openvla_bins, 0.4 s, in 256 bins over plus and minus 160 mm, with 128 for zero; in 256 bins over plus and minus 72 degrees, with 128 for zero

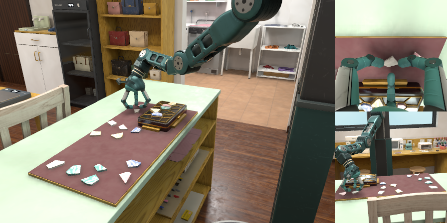R -149 -19 1237, 0 92 39, 82 -23 53, 35, tips 0 -26 136, 22 13 136, -22 13 137. Base. Camera 506, 0 -92 -40

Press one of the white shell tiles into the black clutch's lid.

129 143 134 128 128 128 43 128 131 128 124 126 128 133 125 128 128 128 128
